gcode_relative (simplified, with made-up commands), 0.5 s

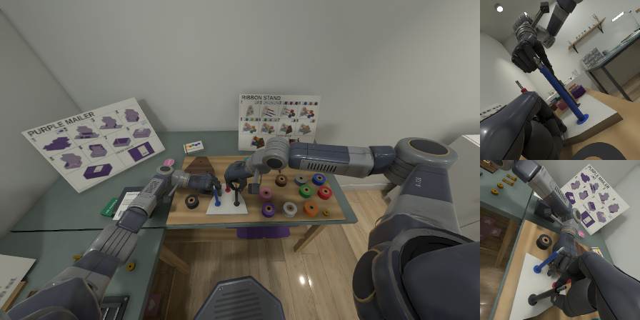R 434 -48 137, 0 -1 -100, 50 87 -1, 0, tips 14 37 125, 16 58 125, 7 45 63, -10 42 56, -22 42 51. L 486 25 27, -17 -63 -76, 20 73 -65, 0, tips 21 -44 80, 17 -50 125, 6 -44 75, -10 -40 66, -23 -38 59. Base. Camera 109 -12 642, 67 -10 -73, -15 -99 0

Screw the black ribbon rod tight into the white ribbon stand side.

T1 G91 G1 X-0.2 Y0.2 Z0.0 A0.4 B-0.3 C-46.9 S0.0
